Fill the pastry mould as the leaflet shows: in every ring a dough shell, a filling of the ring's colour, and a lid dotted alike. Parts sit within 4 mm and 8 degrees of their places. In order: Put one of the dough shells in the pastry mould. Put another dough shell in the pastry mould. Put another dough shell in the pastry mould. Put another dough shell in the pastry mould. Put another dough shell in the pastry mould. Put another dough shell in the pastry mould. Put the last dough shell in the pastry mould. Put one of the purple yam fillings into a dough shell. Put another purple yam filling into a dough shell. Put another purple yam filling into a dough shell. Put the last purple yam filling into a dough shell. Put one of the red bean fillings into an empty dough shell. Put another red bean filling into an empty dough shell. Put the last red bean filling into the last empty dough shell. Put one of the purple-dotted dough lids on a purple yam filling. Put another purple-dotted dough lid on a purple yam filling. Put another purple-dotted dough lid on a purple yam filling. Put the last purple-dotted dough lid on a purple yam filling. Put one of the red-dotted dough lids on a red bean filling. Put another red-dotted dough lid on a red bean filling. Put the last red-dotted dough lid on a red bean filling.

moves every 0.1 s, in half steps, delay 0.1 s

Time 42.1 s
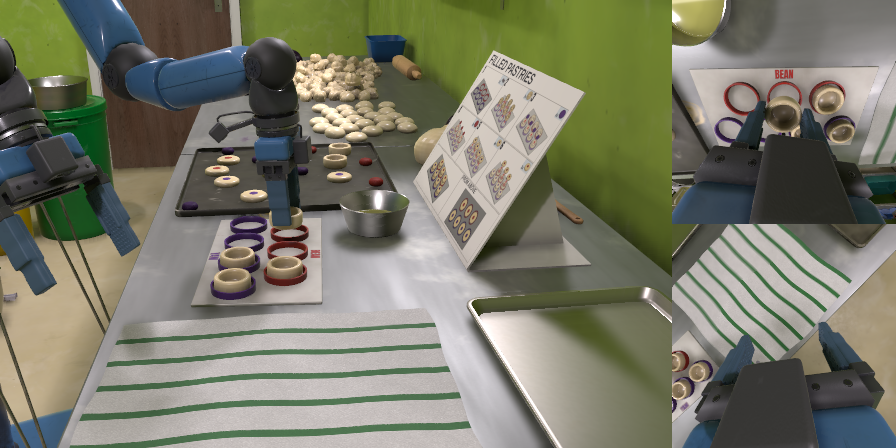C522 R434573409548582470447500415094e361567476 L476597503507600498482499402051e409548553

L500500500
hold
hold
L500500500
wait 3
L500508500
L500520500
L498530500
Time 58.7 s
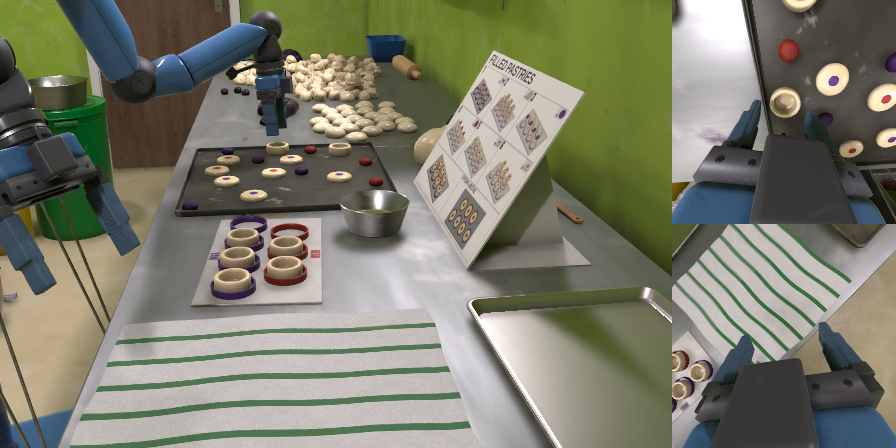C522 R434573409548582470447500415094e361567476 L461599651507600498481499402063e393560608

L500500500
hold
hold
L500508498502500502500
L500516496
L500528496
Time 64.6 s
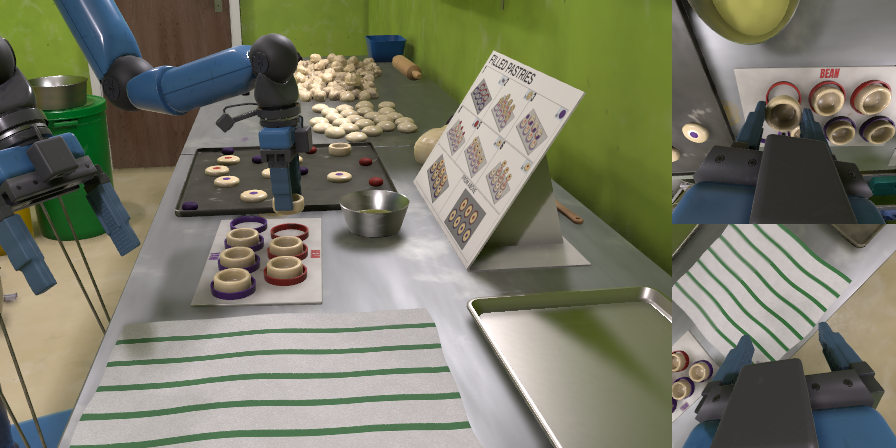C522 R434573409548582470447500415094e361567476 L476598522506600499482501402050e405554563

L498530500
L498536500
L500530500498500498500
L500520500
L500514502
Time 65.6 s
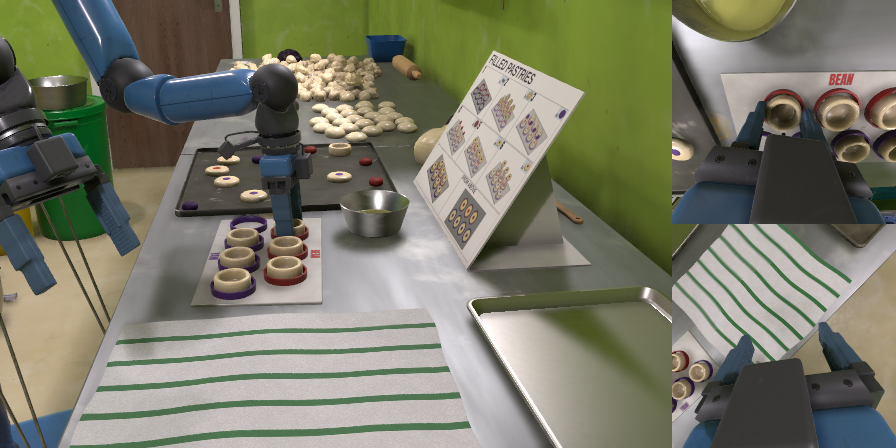C522 R434573409548582470447500415094e361567476 L476608522507600499482500402050e403555564

hold
L500498500500500500513
hold
hold
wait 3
L498494500
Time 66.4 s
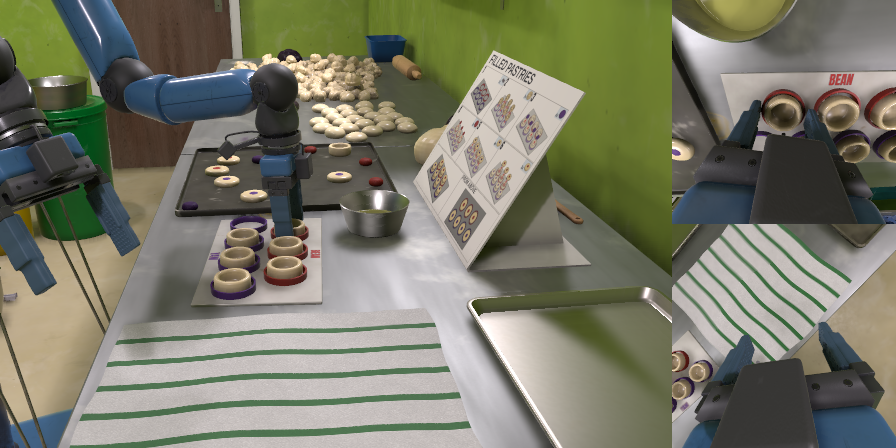C522 R434573409548582470447500415094e361567476 L476608522507600499482500402063e403555564

L498482500
L500470508
L504458520
L508458540
L512466566
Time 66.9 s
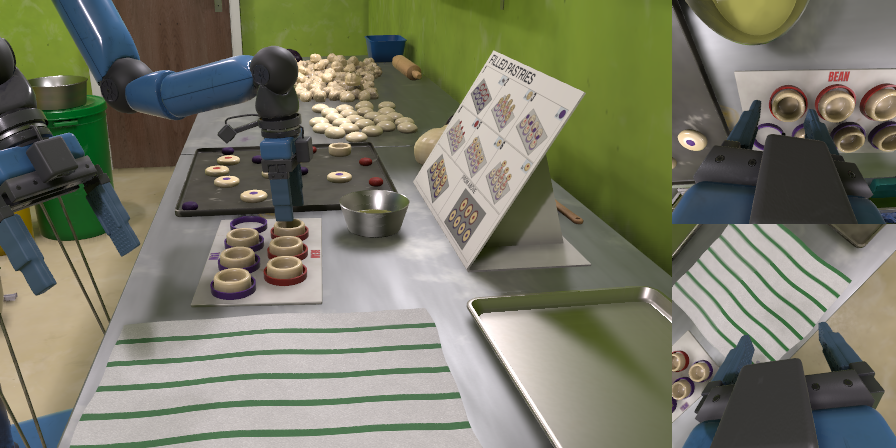C522 R434573409548582470447500415094e361567476 L476601525507600498482500402063e403555565

L514474586
L516478598
L518482604
L518486606
L518490604
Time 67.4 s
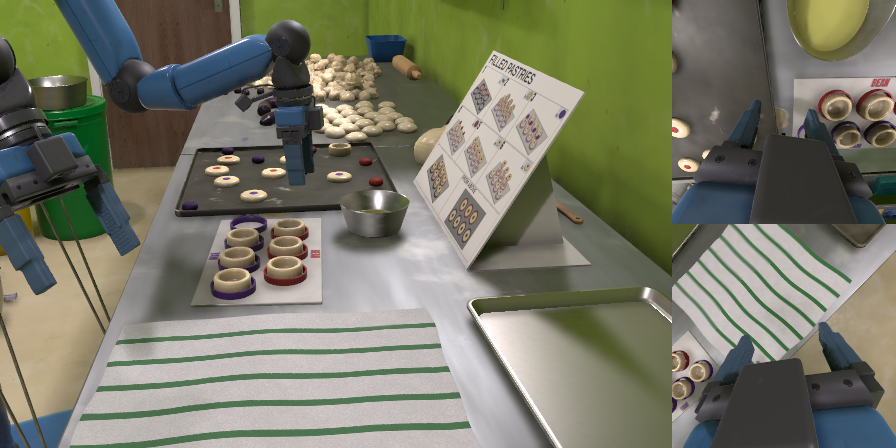C522 R434573409548582470447500415094e361567476 L481594554507600498482499402063e403558576

L518492604
L518492604
L520494606
L520496606
L518498606
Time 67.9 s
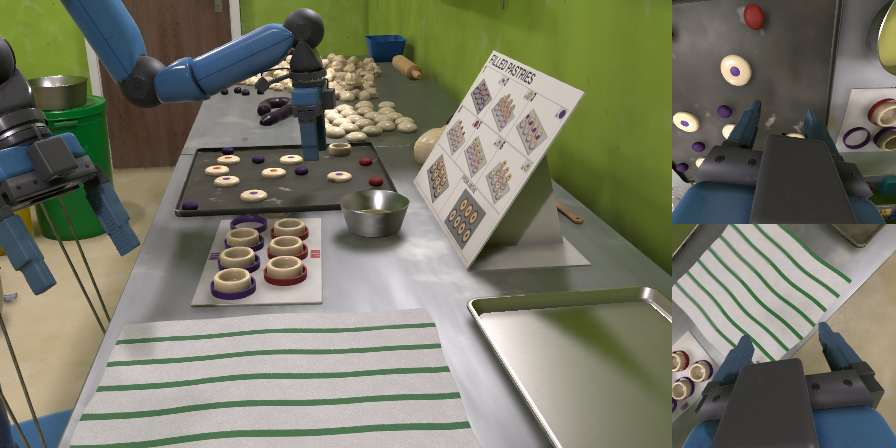C522 R434573409548582470447500415094e361567476 L487592583507600498482499402063e406557586

L518500604
L518500604
L518500606
L518502606
L518504604
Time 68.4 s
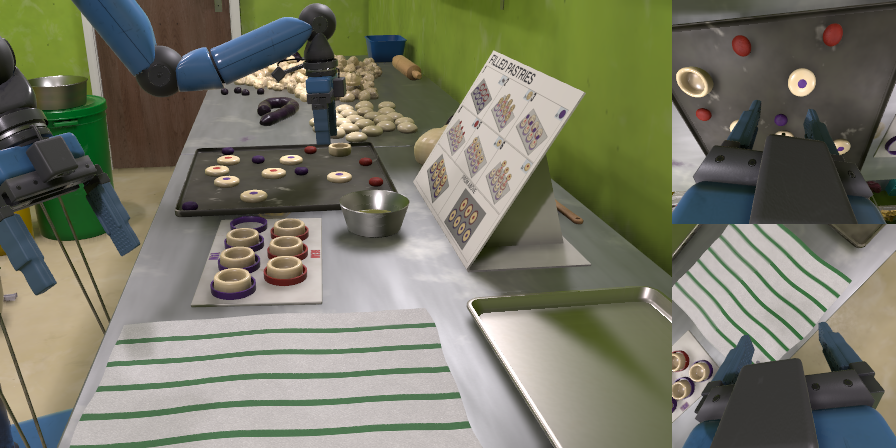C522 R434573409548582470447500415094e361567476 L492593613507600498482500402063e412553597

L518506604
L518508600
L516510590
L512512574
L510514560
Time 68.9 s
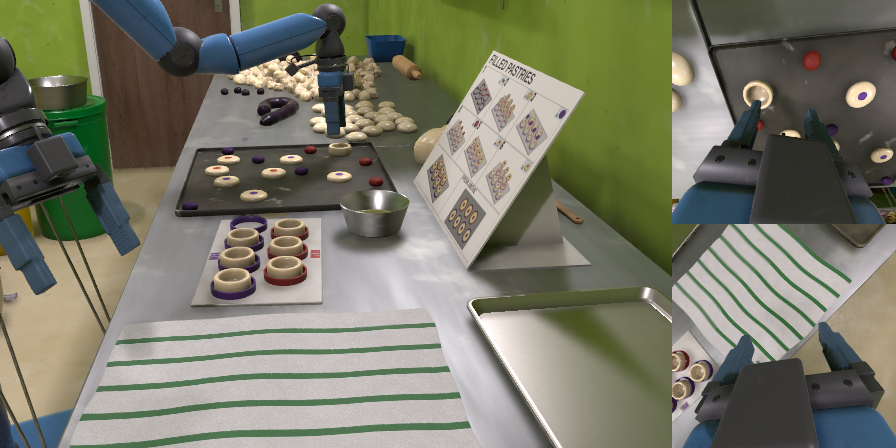C522 R434573409548582470447500415094e361567476 L497595638507600498482499402063e419545610

L508514544
L506512530
L502510516
L500506506
L500504502
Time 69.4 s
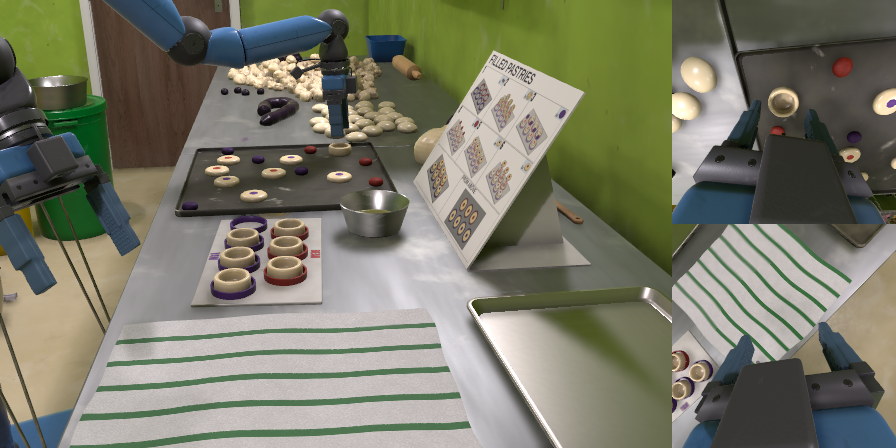C522 R434573409548582470447500415094e361567476 L498599646507600499482500402063e421542613

L500502500
hold
L500500500
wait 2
L500508498
L500518498500500502500
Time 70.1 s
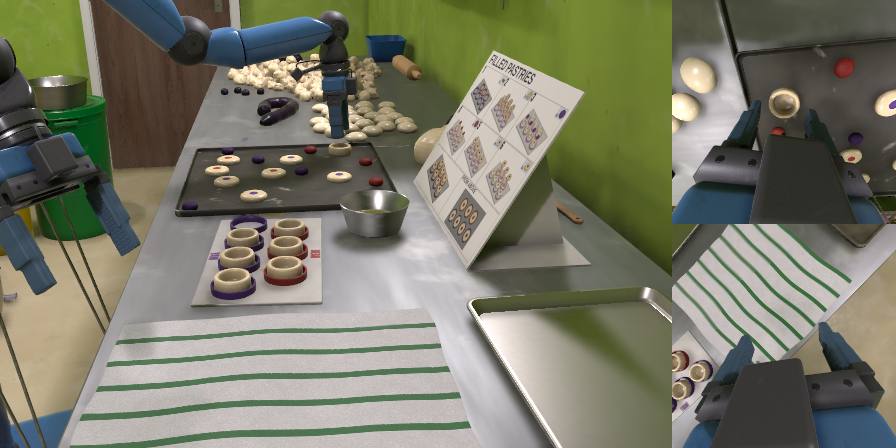C522 R434573409548582470447500415094e361567476 L498599646507600499482500402063e421542613

L498528498
L500532500
L500530500
L500520500
L500512500
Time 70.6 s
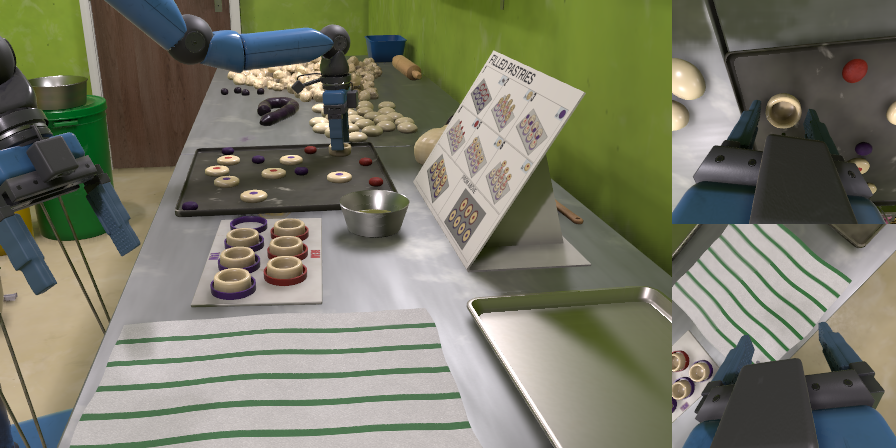C522 R434573409548582470447500415094e361567476 L498607646506600499482500402063e422541614

L500506500
L500502500
hold
hold
L500500500500500500486
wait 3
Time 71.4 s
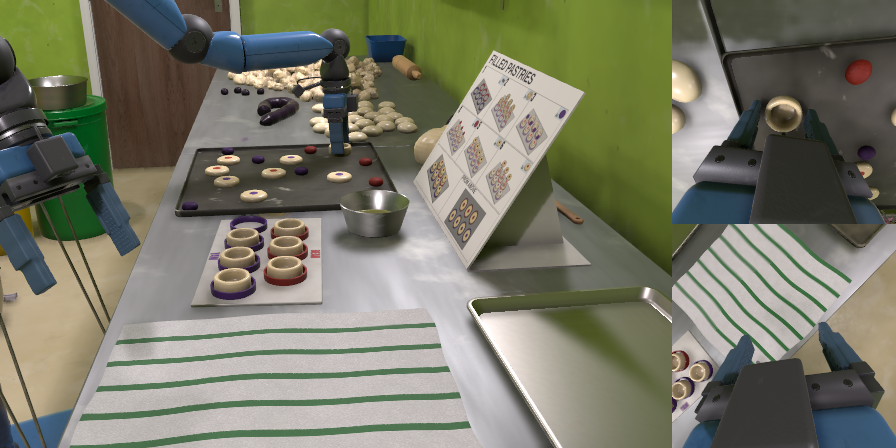C522 R434573409548582470447500415094e361567476 L498609646506600499482500402063e422541614

hold
hold
L498492500
L498482500
L498470494500500498500
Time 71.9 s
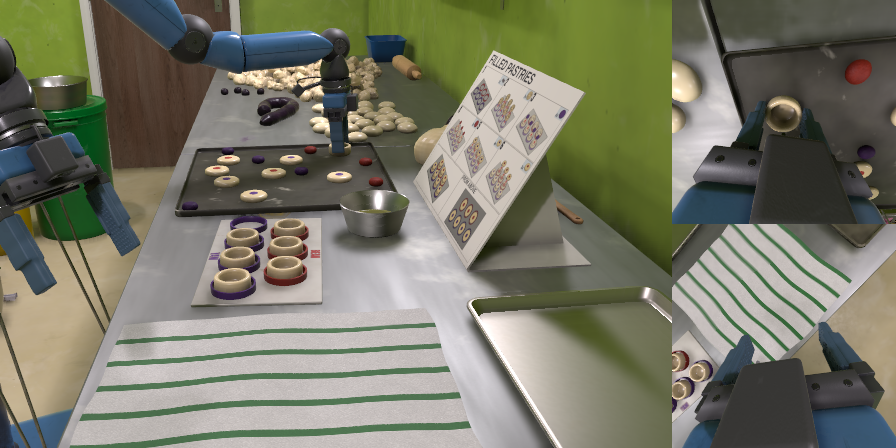C522 R434573409548582470447500415094e361567476 L498608646506600499482500402050e422542614

L494462480
L486460460500500498500
L478464438
L472472422498500498500
L470478410
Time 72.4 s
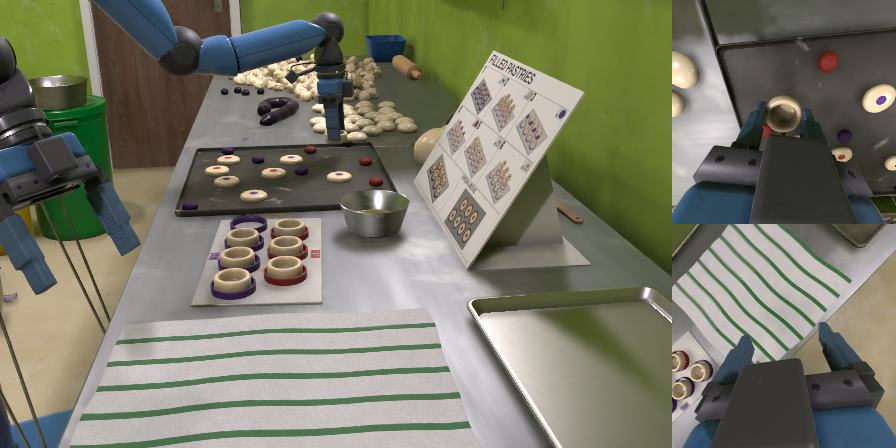C522 R434573409548582470447500415094e361567476 L494598635508600499482500402050e414550606

L468484404
L466488402500500500500
L466490402
L466490402
L466492402
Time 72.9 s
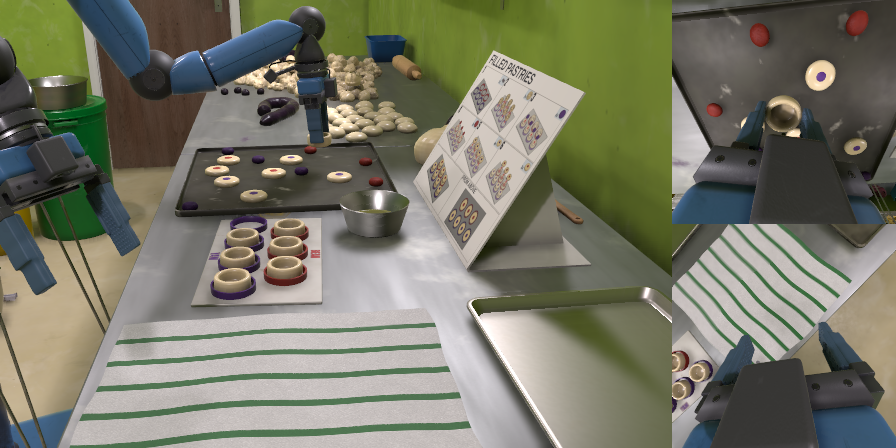C522 R434573409548582470447500415094e361567476 L486594611509600499482501402050e405557596

L466496402
L466496402
L466496404
L464498402
L466500402
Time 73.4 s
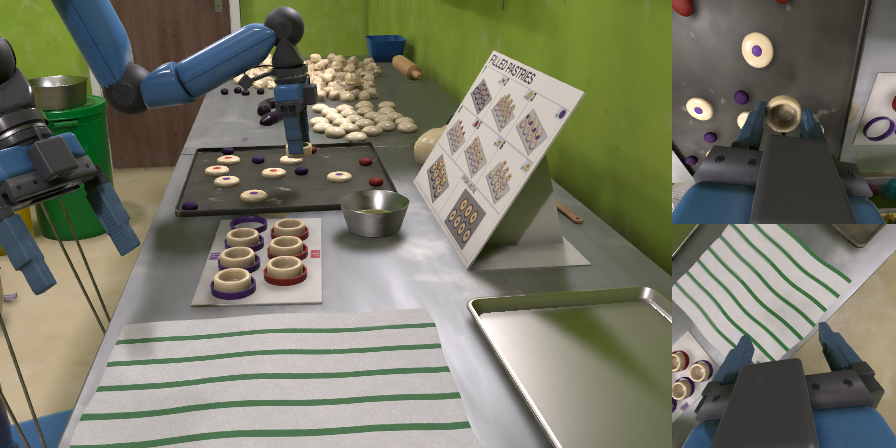C522 R434573409548582470447500415094e361567476 L475592582509600499482500402050e394562585

L466502402
L466502402
L466504404
L466504404
L468506408500500502500
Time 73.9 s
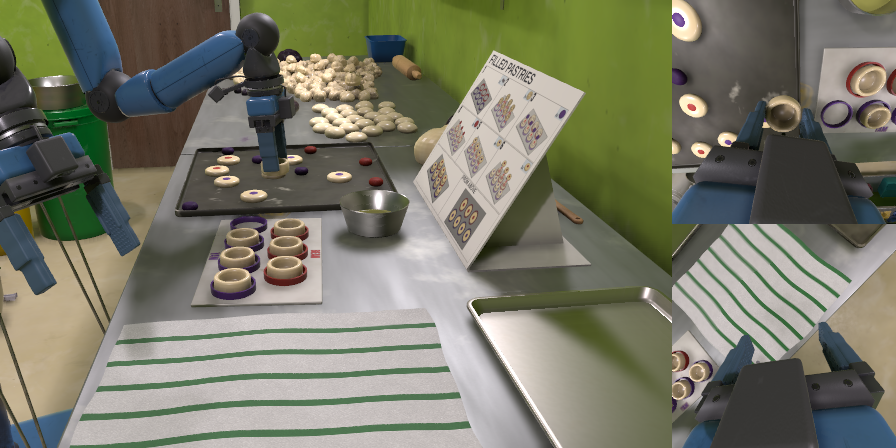C522 R434573409548582470447500415094e361567476 L467593557509600499482500402050e390563580

L470508416
L474508428498500502500
L480510442
L486510458498500502500
L490510472
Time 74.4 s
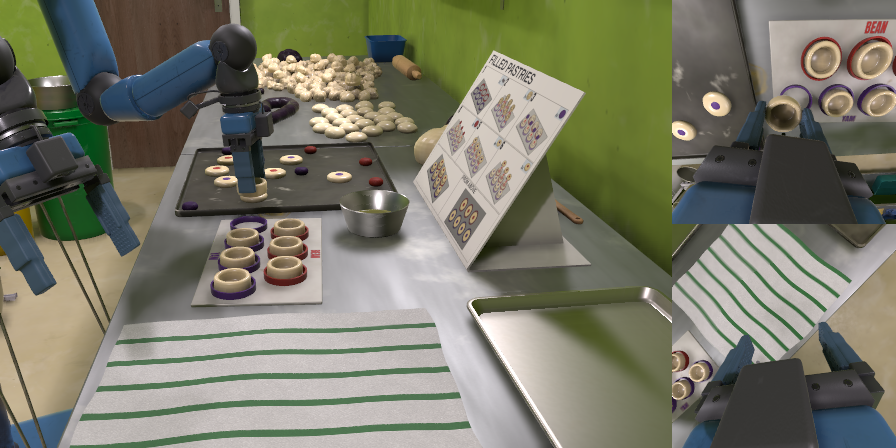C522 R434573409548582470447500415094e361567476 L458595535508600499482500402050e388563573

L494508484500500502500
L498506492
hold
hold
L498500500
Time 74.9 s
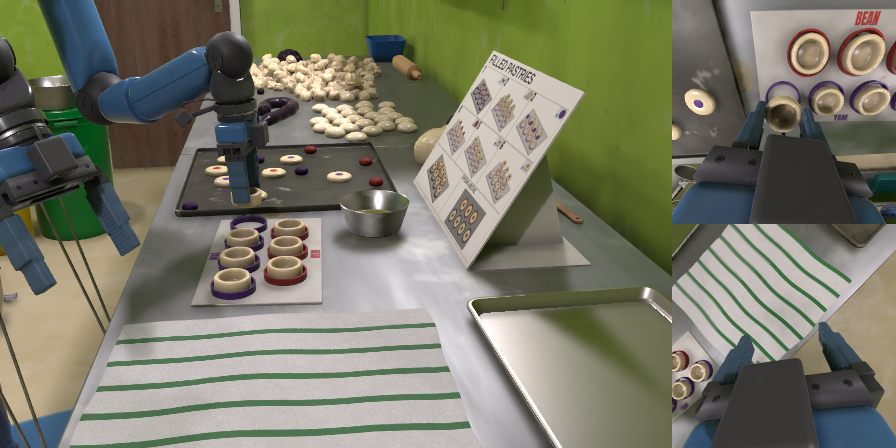C522 R434573409548582470447500415094e361567476 L457597531507600499482500402050e389563572

hold
hold
hold
L500508502
L502518502500500502500
L502528502
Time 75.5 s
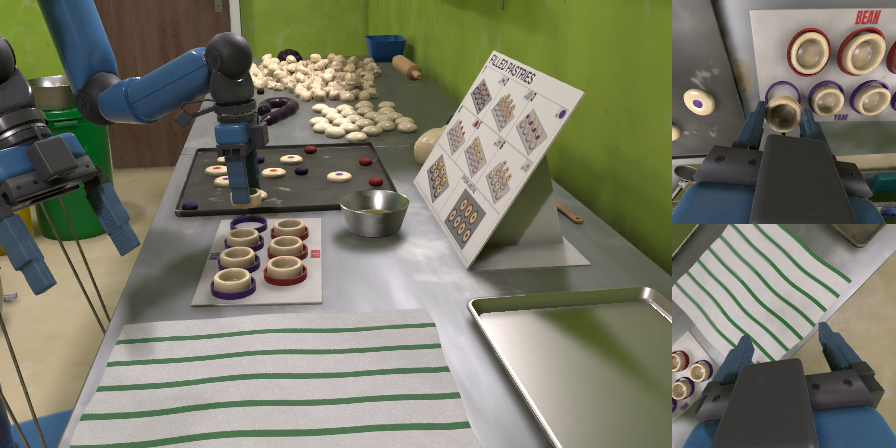C522 R434573409548582470447500415094e361567476 L457599532506600499482500402050e388563572

L500534500
L498530500
L500520500
L500514500
L500512500
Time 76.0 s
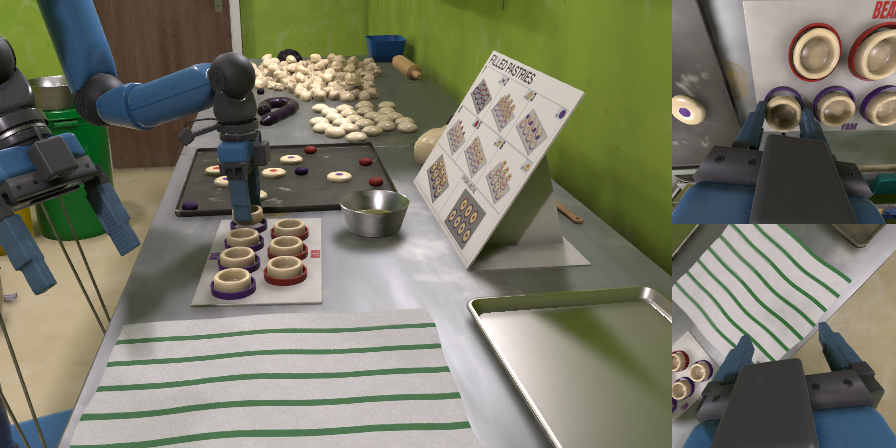C522 R434573409548582470447500415094e361567476 L457606532506600499482500402050e387563573

L500510500
L500508500
hold
hold
hold
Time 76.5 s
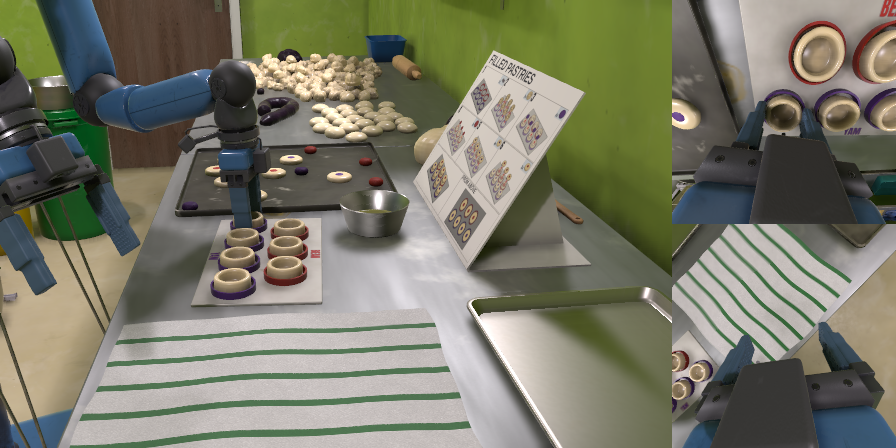C522 R434573409548582470447500415094e361567476 L457608532506600499482500402050e387563573

L500498500500500500513
hold
hold
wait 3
L500494500
L500482500
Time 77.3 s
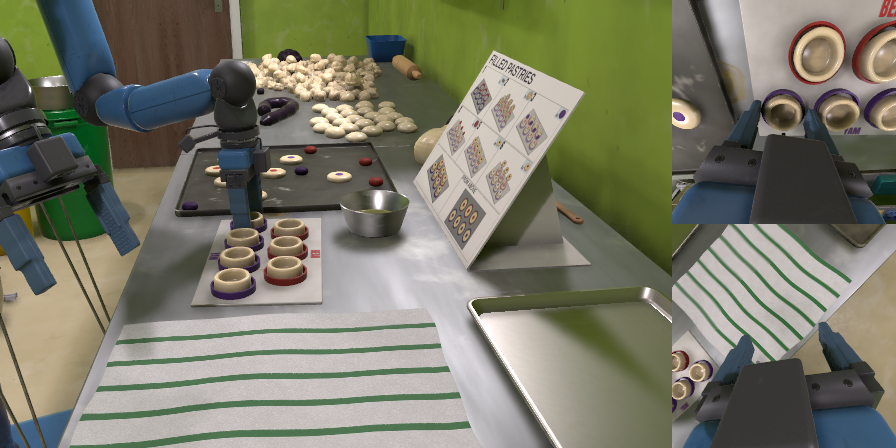C522 R434573409548582470447500415094e361567476 L458608532506600499482500402063e387563573

L500468506500500498500
L504456518500500496500
L510454538
L516460564500500498500
L522468584
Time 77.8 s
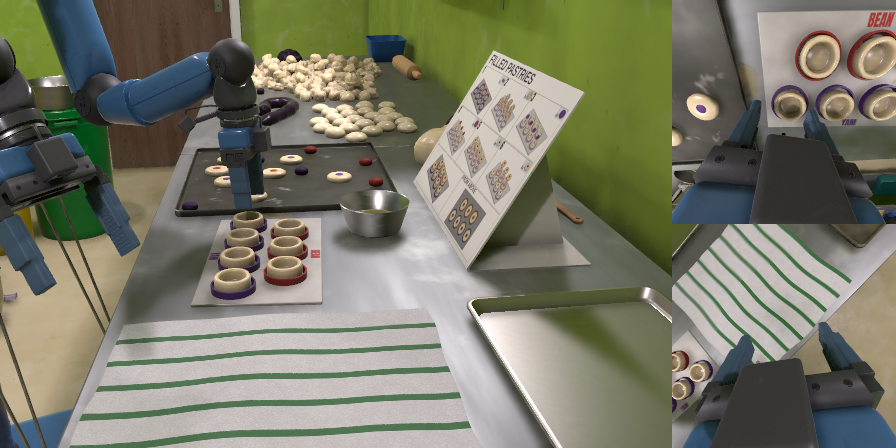C522 R434573409548582470447500415094e361567476 L459598538508600499482500402063e387564575

L524476598500500498500
L526482604
L527488608
L529492608
L528496606
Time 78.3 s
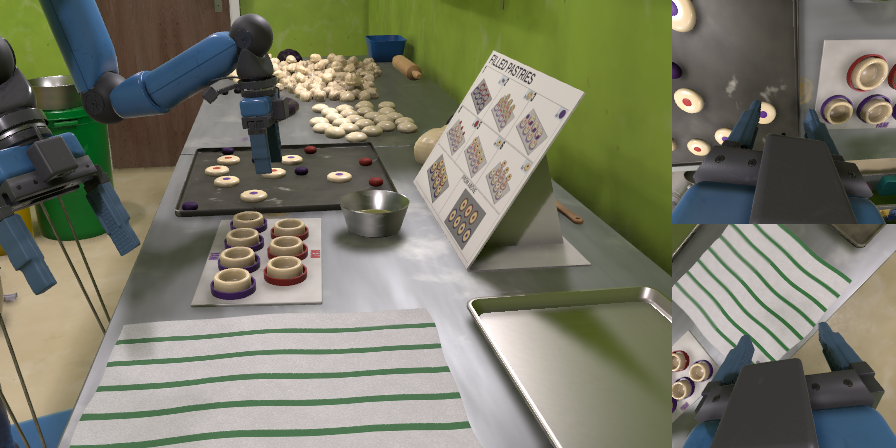C522 R434573409548582470447500415094e361567476 L465593563509600498482500402063e388564581

L528500606
L528504606
L526508602
L522512592
L518514578
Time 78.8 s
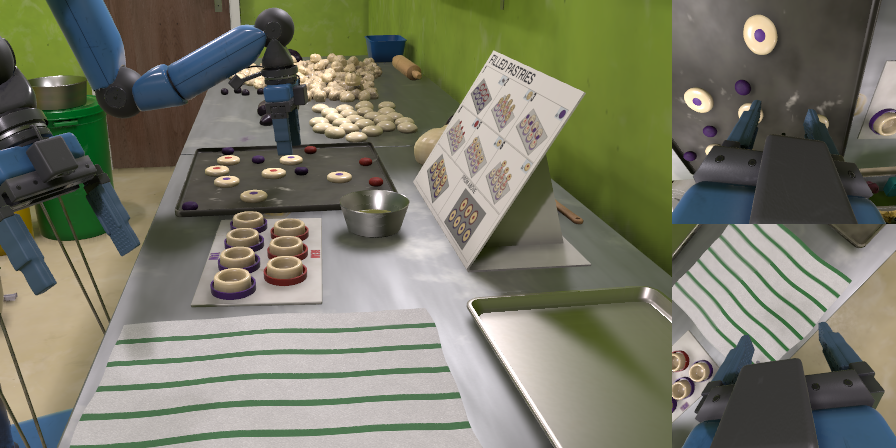C522 R434573409548582470447500415094e361567476 L473593592509600498482500402063e393563589

L516516562502500500500
L512518544502500502500
L506518528
L504514514
L502508506500500500500
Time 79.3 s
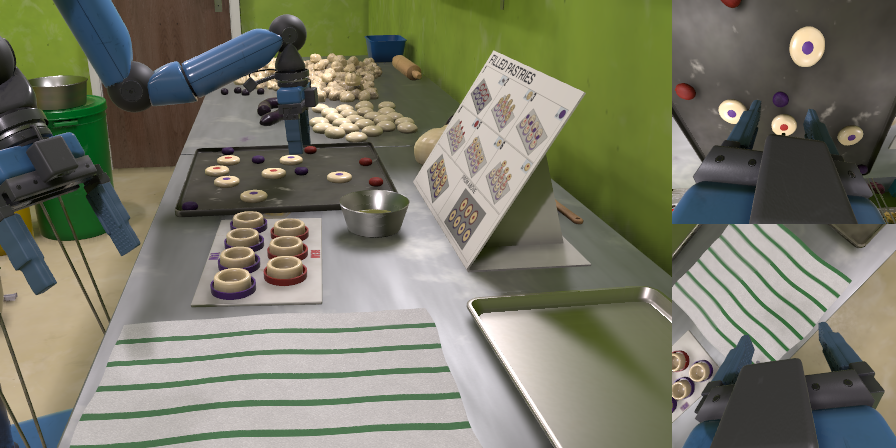C522 R434573409548582470447500415094e361567476 L477598607508600499482500402063e397561594

L500504502
hold
hold
hold
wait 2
L500510500500500502480
